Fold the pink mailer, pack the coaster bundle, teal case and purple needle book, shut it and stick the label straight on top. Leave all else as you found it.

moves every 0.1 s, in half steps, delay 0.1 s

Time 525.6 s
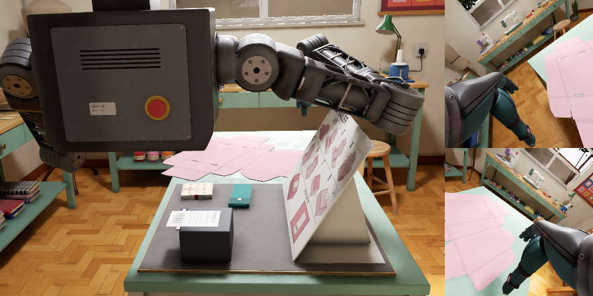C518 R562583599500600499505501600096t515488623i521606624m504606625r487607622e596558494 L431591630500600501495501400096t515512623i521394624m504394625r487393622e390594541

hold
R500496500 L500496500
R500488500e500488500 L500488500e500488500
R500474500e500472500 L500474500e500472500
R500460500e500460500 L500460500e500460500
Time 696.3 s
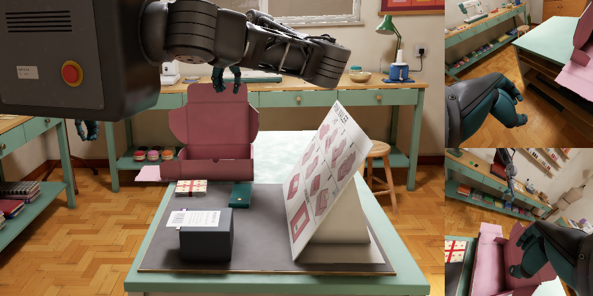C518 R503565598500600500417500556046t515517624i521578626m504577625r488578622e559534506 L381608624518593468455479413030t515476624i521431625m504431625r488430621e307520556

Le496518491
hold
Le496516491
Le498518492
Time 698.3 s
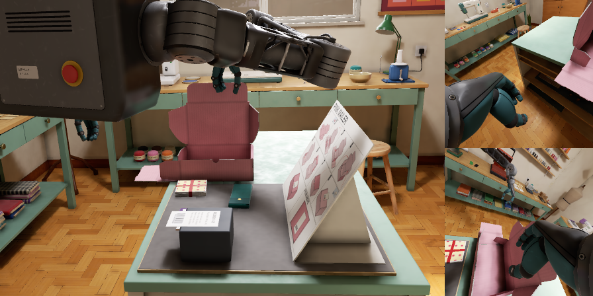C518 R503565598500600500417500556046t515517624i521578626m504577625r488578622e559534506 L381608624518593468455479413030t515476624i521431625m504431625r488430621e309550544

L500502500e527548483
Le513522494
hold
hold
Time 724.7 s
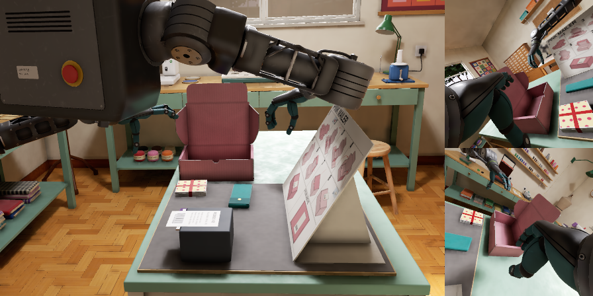C518 R543593584485598509416482552046t515517625i521578625m504577625r488578622e565541482 L450595577548584525426554460096t514535608i521371607m504373610r488375609e327580517

L508504495500502504500t501496504i500508507m500508507r500508507
L530514481498510515500t500488510i500512510m500512510r500512509
L555522468493518526500t500489509i500512510m500512510
L568524462490522531500t500490507i500513509m500512508r500506504
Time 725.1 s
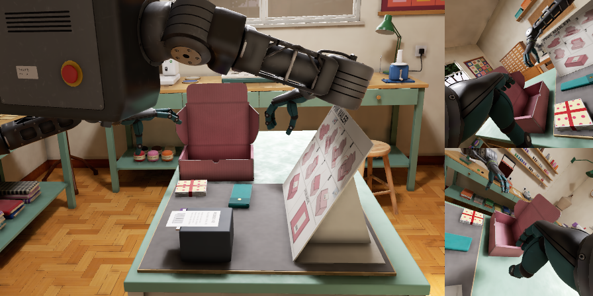C518 R543594584485598509416482552046t515517625i521578625m504577625r488578622e565541482 L453597574543588522421548463096t515529614i521379614m504379617r488381614e329581520

L569526460490522531500t500494503i500506504m500506504r500505503
L567528459490520531500i500507504m500506503r500504503
L566528458490520531500t500496501m500502501r500504502
L562530461490522531500t500496502i500502501m500501500
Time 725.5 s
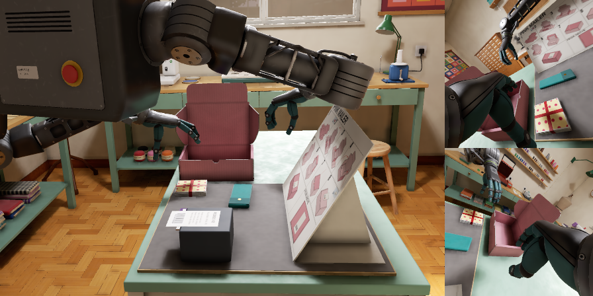C518 R543594584485598509416483552046t515517625i521578625m504577625r488578622e565541482 L467603566524596510407526473096t515520619i521388621m504388622r488387618e346587532

L551540466490522531500t500496501i500507502m500504501
L528560473491520530500t500503499i499500500m500500501
L507566481493516524500t500498500i500501500m500501500
L498544492494508513500t500488503i500505501m500502500
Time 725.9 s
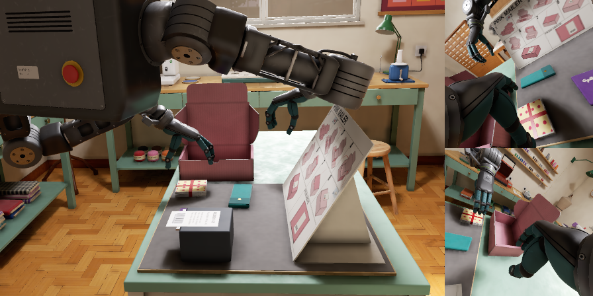C518 R543593584485598509416483552046t515517625i521578625m504577625r488578622e565541482 L475613559503600502401503487096t515518619i521392622m504390623r488389619e363588540

L499516497498502503500t500499501i500499500m500500499
Lt500496502i500502501m500501501
Lt500493502i500504502m500503501
Lt500503499i500497499m500498500
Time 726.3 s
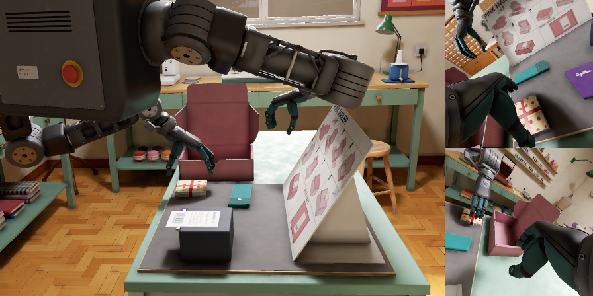C518 R543593584485598509416482552046t515517625i521578625m504577625r488578622e565541482 L475617558500600500401500489096t515513622i521393623m504391623r488389619e364588540

hold
L501498503
L501498503i500498499
L501498503
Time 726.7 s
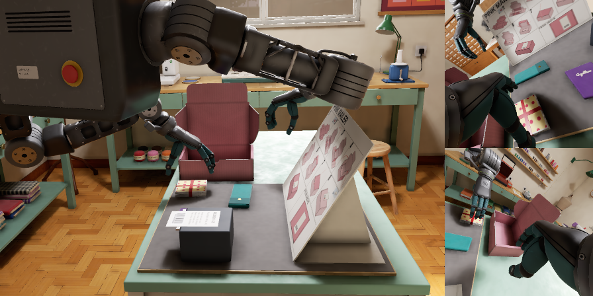C518 R543593584485598509416482552046t515517625i521578625m504577625r488578622e565541482 L475617558500600500401500489096t515516621i521390622m504389623r488389619e364588540

hold
hold
L500524504500490500500
L498546511500478500500
L498552508500480500500
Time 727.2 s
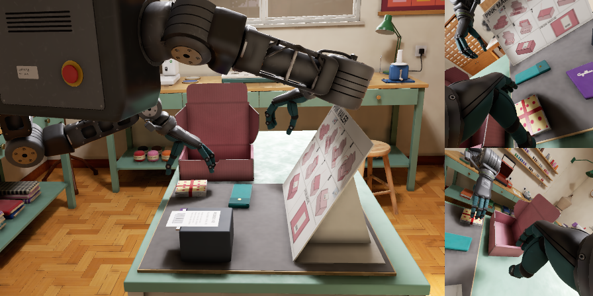C518 R543593584485598509416482552046t515517625i521578625m504577625r488578622e565541482 L475618559500600500401500486096t515516620i521390622m504389623r488389619e364588540

L500544504500488500500
L501540503
L500534500
L498522499
